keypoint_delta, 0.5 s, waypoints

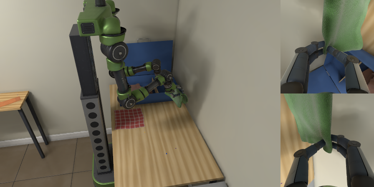R 308 920 1267, 76 60 26, 56 -80 22, 8, tips 0 -12 142, 12 13 145, -12 14 145. L 248 921 1439, 76 60 26, -56 80 -21, 2, tips 0 7 141, 12 -12 146, -12 -12 146. Base. Camera 1963, -1 59 81, 100 1 0

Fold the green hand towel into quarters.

R479486557520484480510496472t500518491i500485493m500483492 L505486567517487478512494472t500485492i500518491m500519491 B500501500
